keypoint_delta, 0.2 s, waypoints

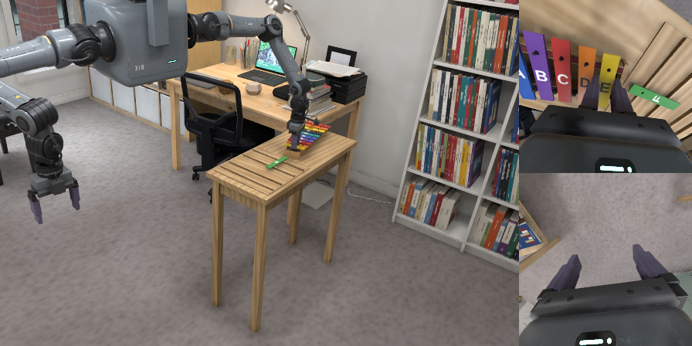R -518 753 1070, 0 100 0, 71 0 70, 94. L 223 948 1979, 0 100 0, -40 0 -92, 24. Base. Camera 1808, 3 49 87, 100 -6 0

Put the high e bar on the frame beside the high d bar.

R500500500 L500507500504499509496499491 B500500500
